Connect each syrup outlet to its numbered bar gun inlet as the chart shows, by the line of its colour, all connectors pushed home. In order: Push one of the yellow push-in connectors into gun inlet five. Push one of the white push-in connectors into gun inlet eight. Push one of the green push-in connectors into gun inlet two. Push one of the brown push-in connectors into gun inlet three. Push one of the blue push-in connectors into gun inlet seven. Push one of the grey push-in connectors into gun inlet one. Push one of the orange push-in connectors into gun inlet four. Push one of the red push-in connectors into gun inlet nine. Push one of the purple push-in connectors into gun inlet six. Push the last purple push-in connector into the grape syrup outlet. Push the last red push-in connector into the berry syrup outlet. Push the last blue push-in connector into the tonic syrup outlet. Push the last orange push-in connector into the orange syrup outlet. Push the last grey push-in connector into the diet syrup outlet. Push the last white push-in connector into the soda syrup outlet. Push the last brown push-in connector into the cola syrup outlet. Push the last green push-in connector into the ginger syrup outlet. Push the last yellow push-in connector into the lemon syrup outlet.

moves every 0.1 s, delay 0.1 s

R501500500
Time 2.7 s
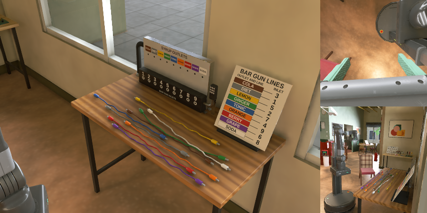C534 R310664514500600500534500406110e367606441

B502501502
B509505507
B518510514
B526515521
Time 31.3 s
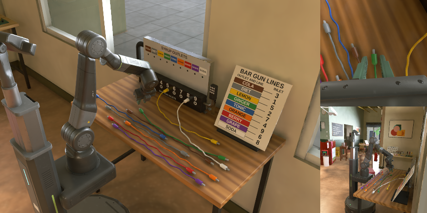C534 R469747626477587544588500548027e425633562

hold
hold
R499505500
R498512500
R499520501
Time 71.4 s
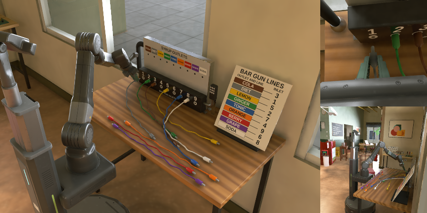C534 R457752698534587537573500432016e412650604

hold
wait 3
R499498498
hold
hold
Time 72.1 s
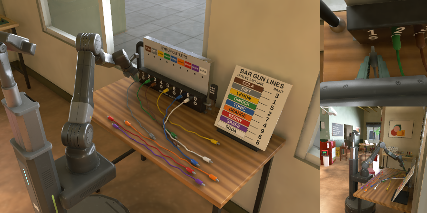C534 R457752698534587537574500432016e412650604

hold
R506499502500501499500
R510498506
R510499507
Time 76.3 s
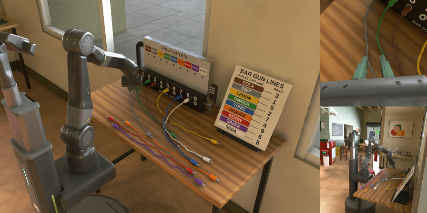C534 R456741644496586551600499510027e412630558

R496500460499482500500
R496500460500482500500
R496501459499481500500
R496501459499481500500
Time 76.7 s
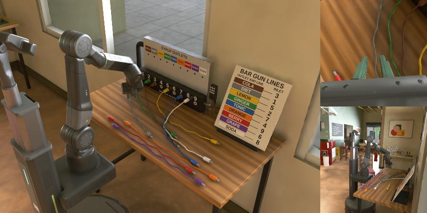C534 R454741627482586547593499536027e411629552

R496501460499482500500
R497502459499482500500
R497507456499483500500
R498512456499486500500
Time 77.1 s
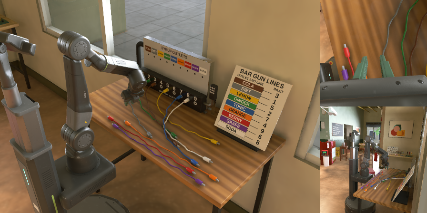C534 R453742609470586541580499560027e411629548

R498513466499492500500
R499511479
R500507490499499499500
hold
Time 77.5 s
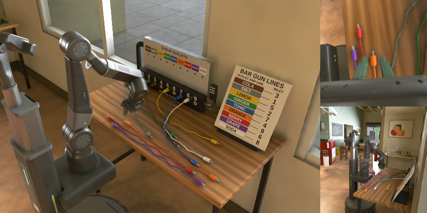C534 R453746597466586537574500567027e413629548

hold
hold
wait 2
R500500501
hold
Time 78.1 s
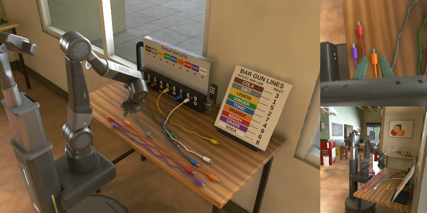C534 R453747596467587537573500568027e413629548

hold
hold
R499506500
R499513501
R498521502500500501500
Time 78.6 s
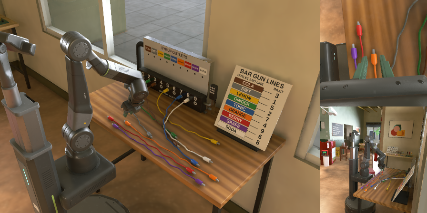C534 R453749597467587537573500568027e415629549

R498525502
R499523501
R499517500
R499513500
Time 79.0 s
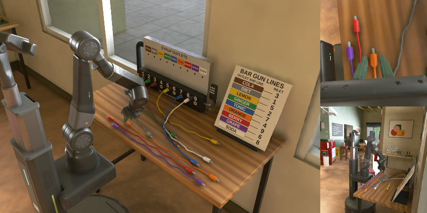C534 R452758597466587537573500568027e423631555

R499510500
R500506500
hold
hold
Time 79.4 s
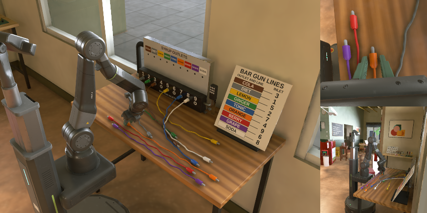C534 R452762597466587537573500568027e426632557

R499499500500500500473
hold
hold
hold
hold
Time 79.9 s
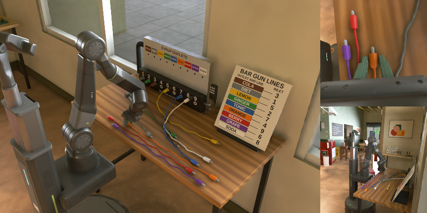C534 R452762597466587537573500568016e425632557

hold
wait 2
R500491499
R500481501500501500500
R503470507500506500500
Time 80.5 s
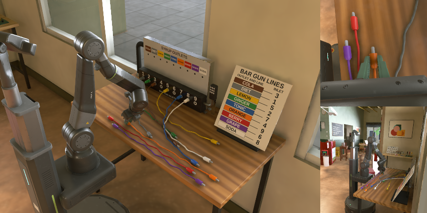C534 R452758598466587537574500567016e422631555

R506465515500512500500
R509471522501517500500
R512482527501519500500
R514491530500519500500
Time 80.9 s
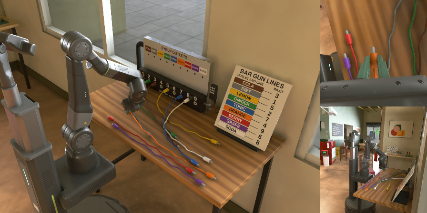C534 R456746606475587544587500549016e413629549

R514496531500519500500
R513498530501519500500
R514498530501519500500
R514497530500519500500
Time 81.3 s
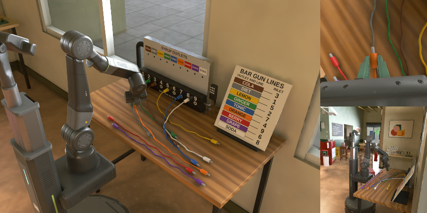C534 R462745620488586549597500522016e414629552

R514498530500519499500
R514498529500520499500
R514498529500520500500
R514497529500519500500
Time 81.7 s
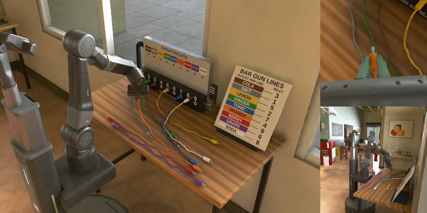C534 R468744633503587550600500493016e415630558

R514497529500519500500
R514498528501520500500
R514498528501520499500
R514497528500519499500
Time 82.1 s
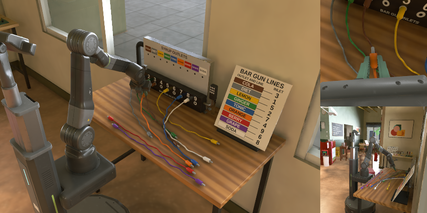C534 R474744646518587547594500465016e416632566

R514497529500519500500
R514499529501520500500
R515501529501519500500
R518508532501516500500
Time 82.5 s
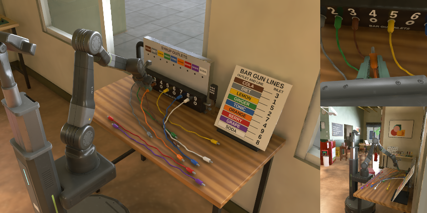C534 R480743659530587540580500440016e419636577

R521516534500511500500
R517519525500506500500
R510515513
R504507504
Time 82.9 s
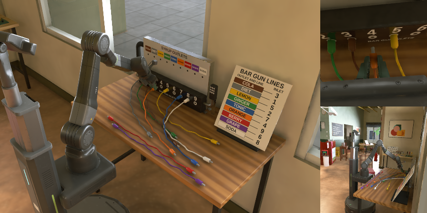C534 R487751670534587536573500432016e424643590

hold
hold
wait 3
R500499498
hold
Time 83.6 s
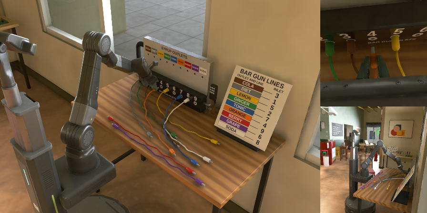C534 R487751670534587536573500432016e424644591

hold
hold
R504500503
R508500507
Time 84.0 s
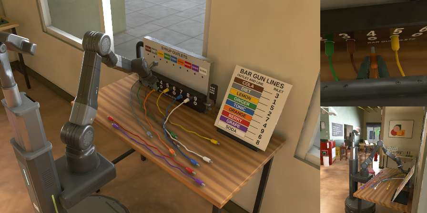C534 R488751671534587536573500432016e425644591

R509501508
R507500507501500499500
R506499506
R506498506
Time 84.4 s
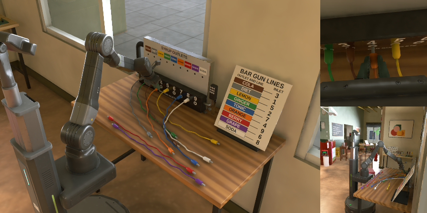C534 R491752674534586537573500432016e427646594

R507499506
R507498507
R507499507
R507498507
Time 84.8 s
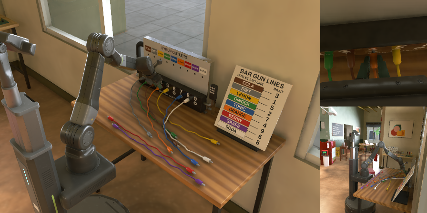C534 R493752676534587536573500432016e428648596

R507498506501500499500
R504499503
R501498500
R498498497
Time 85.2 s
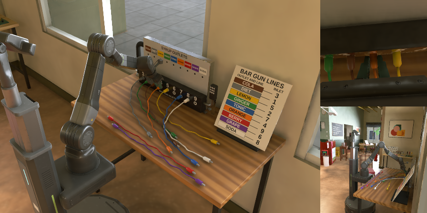C534 R494752677534587536573500432016e428648596

hold
R498498497
hold
hold
R499498498
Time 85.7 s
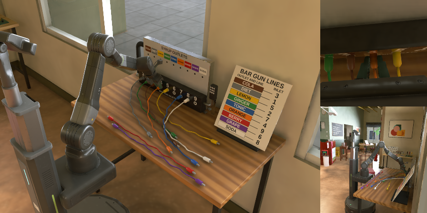C534 R494752677534586537573500432016e428648596

R500498498500500500511
hold
hold
hold
R499498499
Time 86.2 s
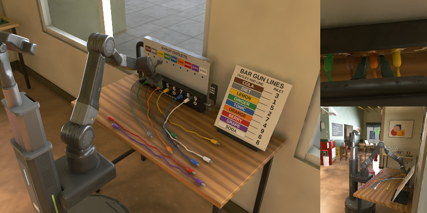C534 R494751677534586537573500432027e428647595

R497493497
R493485493
R485476485500498500500
R478473477500494500500
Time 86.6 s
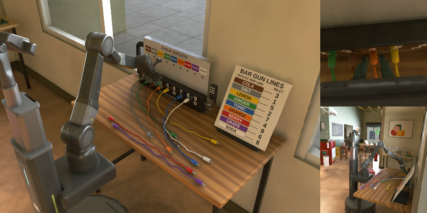C534 R491746674534586537574500433027e425644590

R475480473500489500500
R474491473500484500500
R475498475500482500500
R476499476500482500500
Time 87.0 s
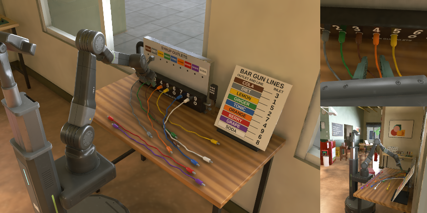C534 R480741663526586544587500450027e419636577

R476500476499482500500
R476500476499481500500
R476500477500481501500
R477500476500481501500
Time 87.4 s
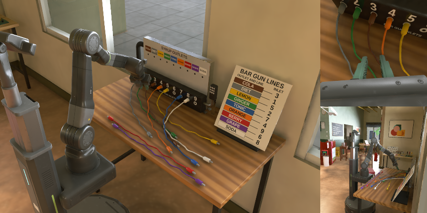C534 R470741652513586549597500476027e416633567

R477500476500481500500
R476500476500482500500
R476500476499482500500
R477500476499481500500
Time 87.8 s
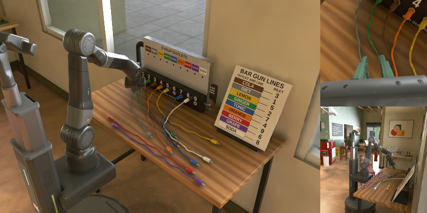C534 R460741642499586550600499503027e413630559

R477500476500481500500
R476500476500481500500
R476501475499481500500
R477500475499482500500
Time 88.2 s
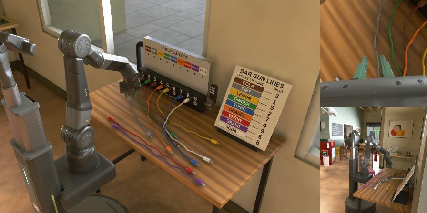C534 R450741631486587548595499531027e410629552

R477500475500482501500
R476500475500481501500
R477502475500481500500
R477503474500482500500
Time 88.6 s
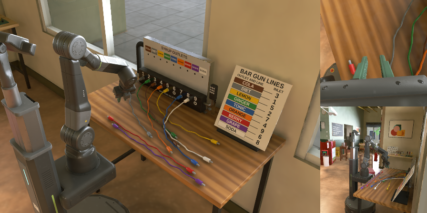C534 R440742620473586542583499556027e406628547

R475507472499483500500
R474510471499485500500
R479512477500490500500
R487511485
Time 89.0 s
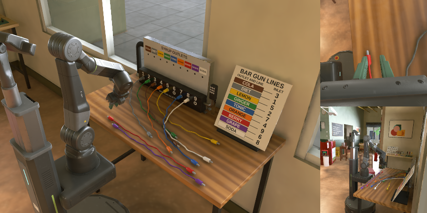C534 R430746609465587535569499572027e404628542

R494506493
R498502498499500500500
R500500500
hold
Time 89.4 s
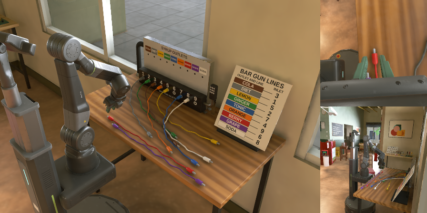C534 R428747607464587534569499573027e403628542

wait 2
R500500501
hold
R501500501
hold
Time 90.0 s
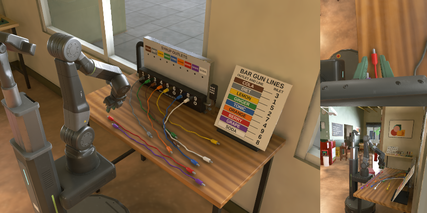C534 R428747607464587534569500572027e404628543

R500500500
hold
R499503500
R499509500
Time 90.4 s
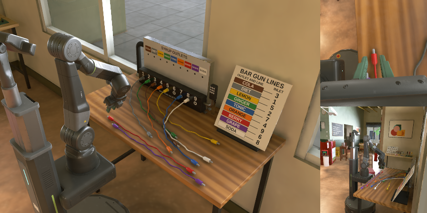C534 R428748607464587534569499572027e404628543

R499516501500499501500
R498523502
R498524502
R499520501
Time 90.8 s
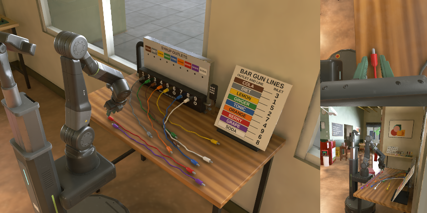C534 R428757608463587534568500573027e410629552

R500515500
R500512499
R499508499
hold
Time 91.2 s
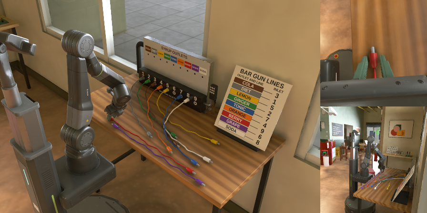C534 R428762608463587534568500573027e414630557

R500500500
R500499500500500500473
hold
hold
hold
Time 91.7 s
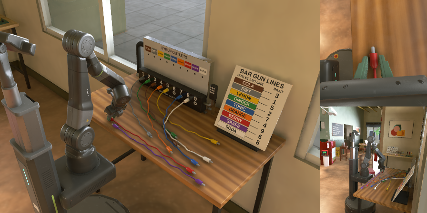C534 R427762608463587534568500573017e414630557

hold
hold
R500491500
R502481500500501500500
R510469500501505500500
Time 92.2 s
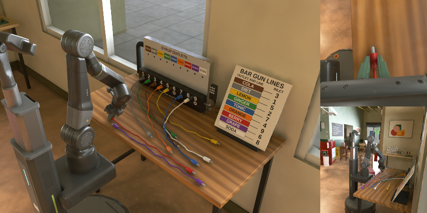C534 R428758608464587534569500573016e411629553

R520463502501510500500
R531471504500514500500
R538484505499517500500
R542494505500519500500
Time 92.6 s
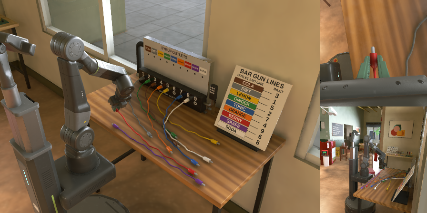C534 R440746610471586541582500558016e407628545

R542497505500519500500
R542498505500519500500
R542498505500519499500
R542499504500519499500
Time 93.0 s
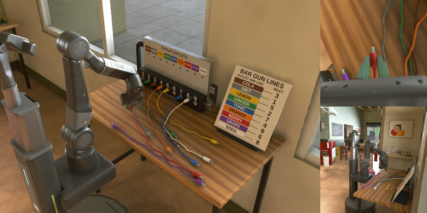C534 R458745612483586548595500532016e412629549

R542498504500520500500
R542498504500520500500
R542498504500519499500
R542498503500519499500
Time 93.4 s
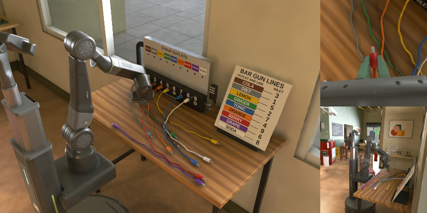C534 R477745615498586550600500504016e418630553

R542498503500519500500
R542498503500519500500
R542498503500519499500
R541498503500519499500
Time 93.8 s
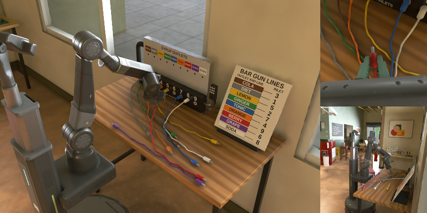C534 R495744616512586549597500475016e425632557

R541498503500519499500
R541498502500519499500
R541498502500519500500
R544498503500519500500
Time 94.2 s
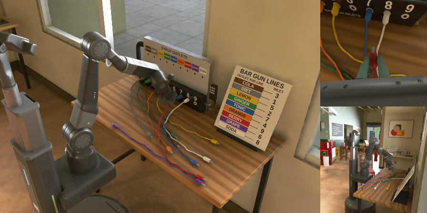C534 R514743618525586544586500449016e432635562

R546500504500518499500
R545509507500514499500
R541517511500509499500
R528519511
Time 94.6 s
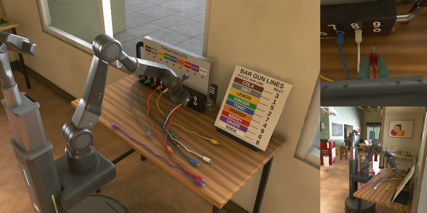C534 R533747622534586537574500432016e444642570

R514515508
R504508504
hold
hold
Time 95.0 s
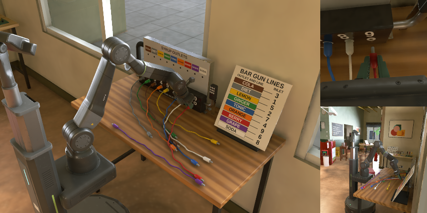C534 R537752624535586537573500432016e449645573

hold
hold
hold
R498498500
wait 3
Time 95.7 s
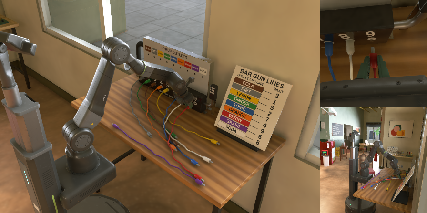C534 R537751624535586537573500432016e448644573

R503500504500500501500
R506501508
R507501509
R506499507
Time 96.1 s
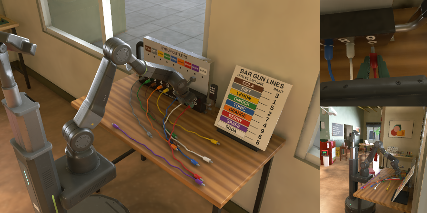C534 R539752627534587537573500432016e450646575

R506499506
R506499507
R506499507
R507499508
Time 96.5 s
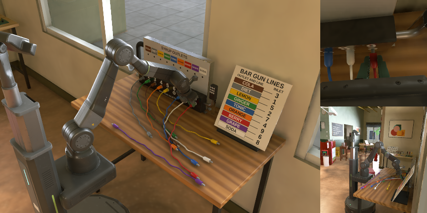C534 R542752629534587536573500432016e452648577

R507499508
R507499508
R506499507
hold
